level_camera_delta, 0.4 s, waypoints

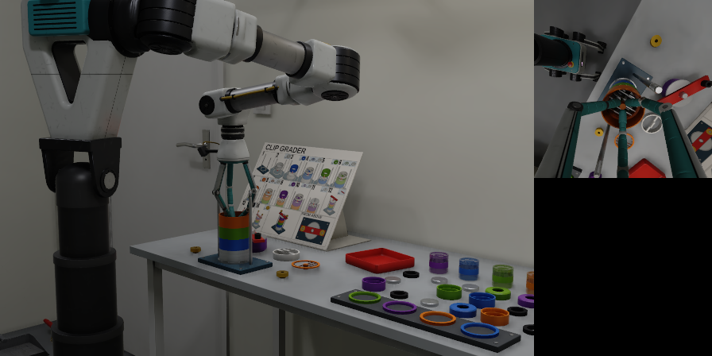R -86 359 1763, 0 100 0, 71 0 70, 11, tips 0 -12 199, 9 6 200, -12 6 199. Base. Camera 1283, 0 14 99, 100 1 0

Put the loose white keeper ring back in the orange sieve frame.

R501467501500502500502t500499500i502501499m500500500
